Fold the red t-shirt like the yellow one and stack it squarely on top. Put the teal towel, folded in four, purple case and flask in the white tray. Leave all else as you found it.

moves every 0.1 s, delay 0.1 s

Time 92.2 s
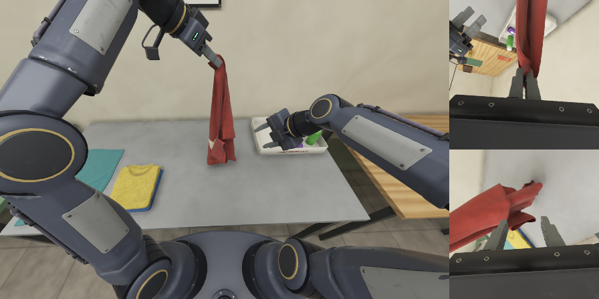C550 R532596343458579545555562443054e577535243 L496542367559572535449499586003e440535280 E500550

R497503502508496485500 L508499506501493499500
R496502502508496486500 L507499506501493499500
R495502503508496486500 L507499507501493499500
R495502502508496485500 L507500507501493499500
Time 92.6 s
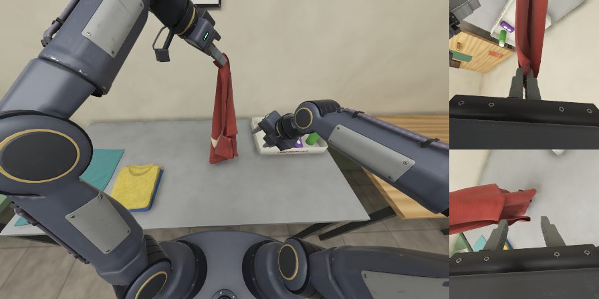C550 R531597345473581552571554454054e577535244 L500542370556571542441499580003e442534280 E500550

R495502503508496485500 L507499506502494499500
R494502504509496486497 L507499506502494499500
R493502504508496486500 L507499506501493499500
R493502504508495485500 L507500506501493499500
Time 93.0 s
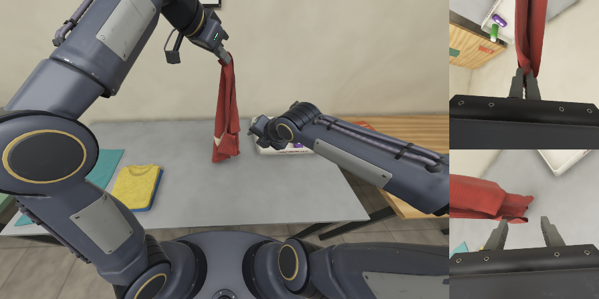C550 R528599347486578561583542464054e578535248 L503543373553570548433499575003e444534280 E500550

R492501505508495485500 L508500506501493499500
R492501505509496485500 L508500506501493499500
R492501505509496486500e505503528 L507499506501493499500
R491500505509496485500e505504532 L507499506501494499500
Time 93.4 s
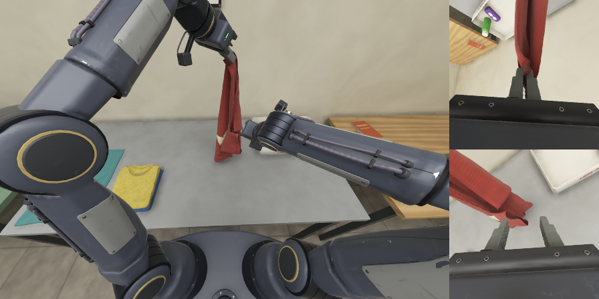C550 R525599349499572569593527474051e580535258 L506543377549569554426499567003e448534280 E500550

R491500506508496485500e502505534 L508500506501494499500
R489500506508496486500 L508500506501493499500
R490501506508496487500 L507499504501494499500
R492500504507497489500 L506499503501495499500
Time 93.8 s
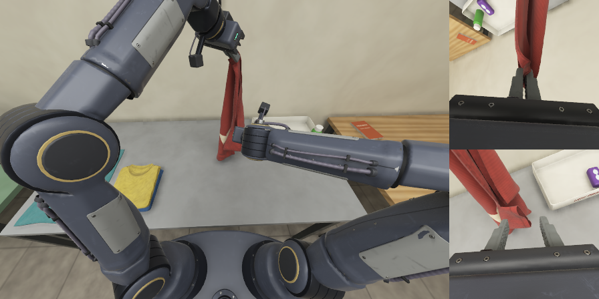C550 R521600352508563577598509482051e580537271 L509543380544567559420500560003e451534280 E500550

R494500503505498492500 L504499502501496500500
R497499501503499495500 L502499501e508500499
hold
hold
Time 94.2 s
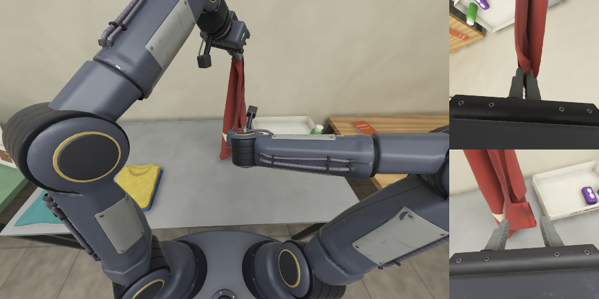C550 R519600353512557581599500485051e578538276 L511543381542567562418499557003e454534280 E500550

R499500499
hold
hold
R500499499
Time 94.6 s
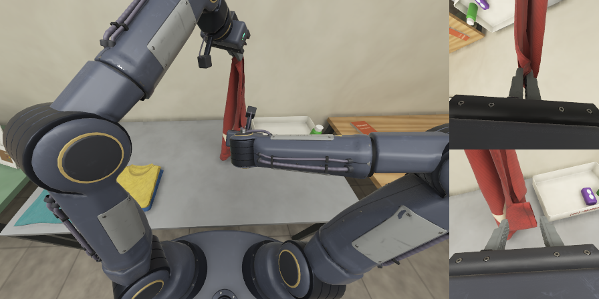C550 R519600353512557581599500485051e578538276 L511543381542567562418499557003e454534280 E500550

hold
hold
hold
hold
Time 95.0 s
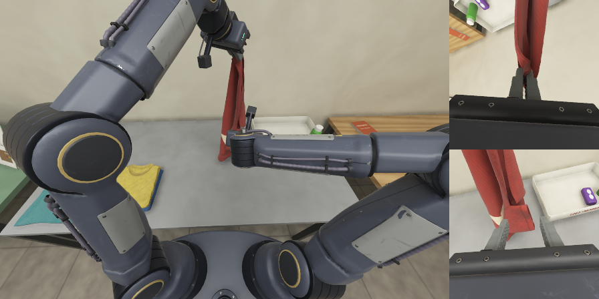C550 R519600354512557581599500485051e578538276 L511543381542567562418499557003e454534280 E500550

hold
hold
hold
hold
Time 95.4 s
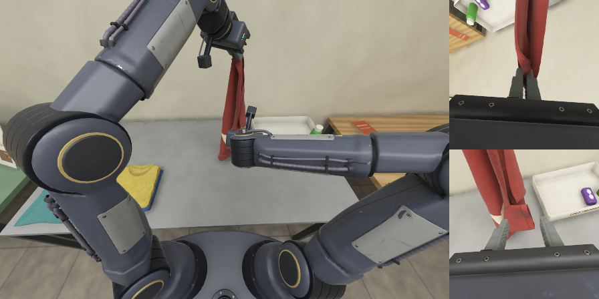C550 R519600354512557581599500485051e578538276 L511543381542567562418499557003e454534280 E500550

hold
hold
hold
hold
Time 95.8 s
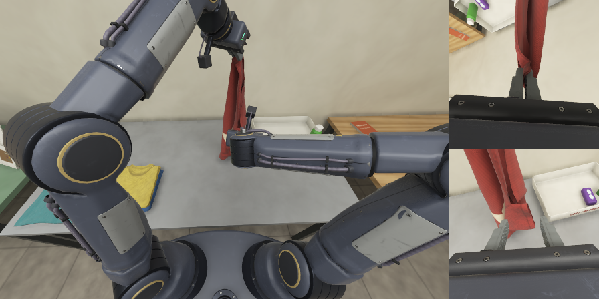C550 R519600354512557581599500485051e578538276 L511543381542567562418499557003e454534280 E500550

hold
hold
hold
hold
hold
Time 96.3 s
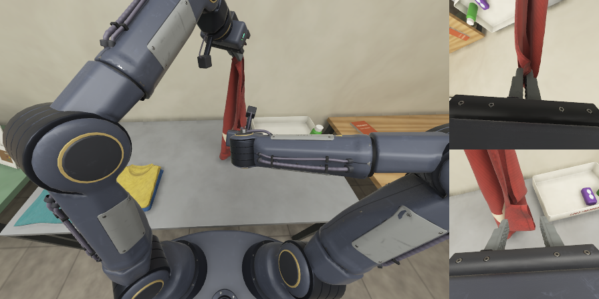C550 R519600354512557581599500485051e578538276 L511543381542567562418499557003e454534280 E500550

hold
hold
hold
hold
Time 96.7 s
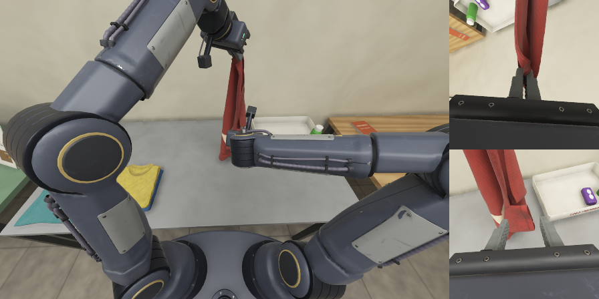C550 R519600354512557581599500485051e578538276 L511543381542567562418499557003e454534280 E500550

hold
hold
hold
hold
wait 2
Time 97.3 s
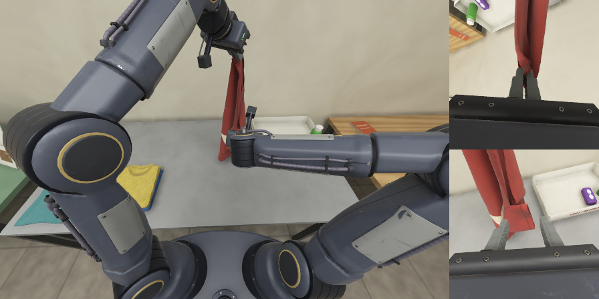C550 R519600354512557581599500485051e578538276 L511543381542567562418499557003e454534280 E500550

hold
hold
hold
hold
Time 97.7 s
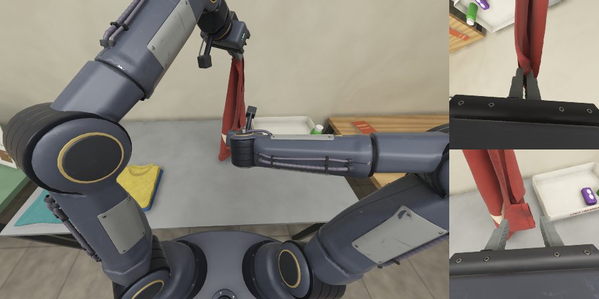C550 R519600354512557581599500485051e578538276 L511543381542567562418499557003e454534280 E500550

hold
hold
hold
hold
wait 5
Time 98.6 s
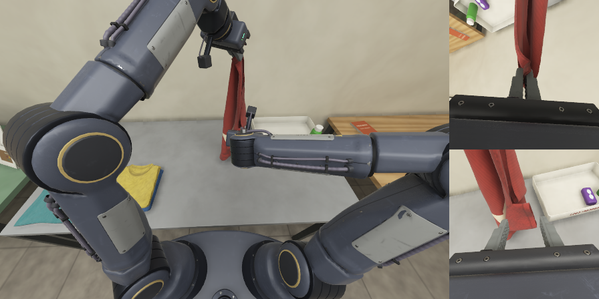C550 R519600354512557581599500485051e578538276 L511543381542567562418499557003e454534280 E500550

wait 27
R499499501
R499499504500500500497
R498500508501500500500
R497500512
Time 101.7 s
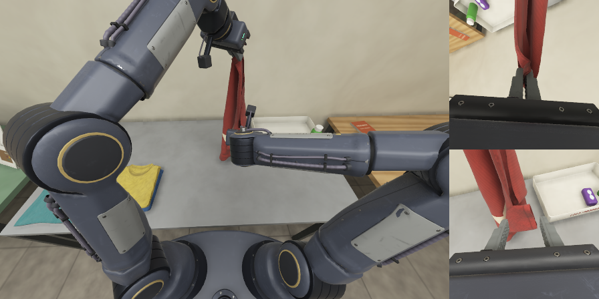C550 R519600356512557581599500485051e578539278 L511543381542567562418499557003e454534280 E500550

R496500515501501500500
R495499517502501500500
R495499519502501499500
R495499518502501499500
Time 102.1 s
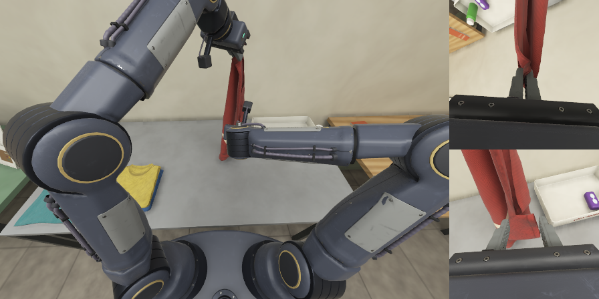C550 R517600363514555582599500484048e576541285 L511543381542567562418499557003e454534280 E500550

R495499516502501500500
R496499513
R497499510
R498499505501500500500
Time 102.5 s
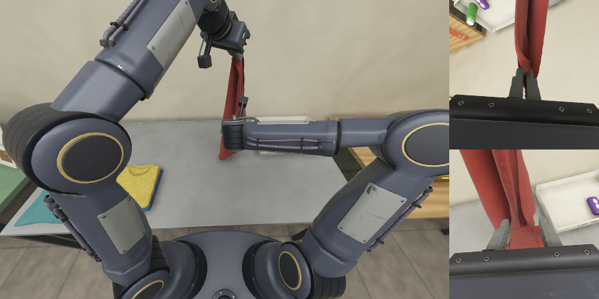C550 R515600369515554583598500483048e574543290 L511543381542567562418499557003e454534280 E500550

R499499502
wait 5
R499499498
hold
hold
hold
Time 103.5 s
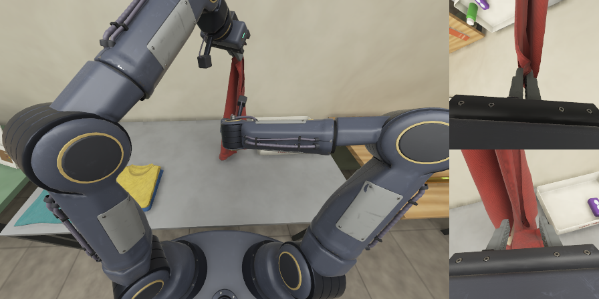C550 R515600370515553583598500482048e574543291 L511543381542567562418499557003e454534280 E500550

R501500500501502499496
R503502501503504499490
R504504502505507499500
R507506503506509498483
R508506503507510498500e489508518
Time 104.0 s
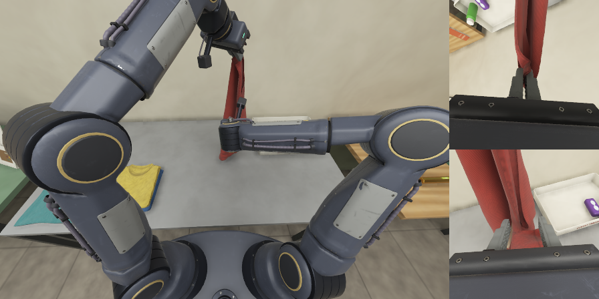C550 R516601371522549584597500475032e570544295 L511543381542567562418499557003e454534280 E500550

R508507503507510498500
R506505502505508498500
R503503501503506499500
R502500500502503500500
